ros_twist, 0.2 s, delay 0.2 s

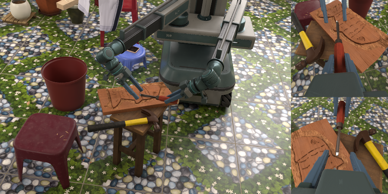R 697 -320 422, 13 69 -71, 98 -19 0, 52. L 720 -176 425, -13 -70 -70, -98 19 -1, 24. Camera 1897 -202 1424, -76 -5 -65, -11 99 5

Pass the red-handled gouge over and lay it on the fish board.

right_twist: {linear: {x: 0.032, y: 0.159, z: -0.003}, angular: {x: 0.00, y: 0.00, z: 0.00}}
right_gripper: {position: 0.052}
left_twist: {linear: {x: 0.000, y: 0.000, z: 0.000}, angular: {x: 0.00, y: 0.00, z: 0.00}}
left_gripper: {position: 0.000}
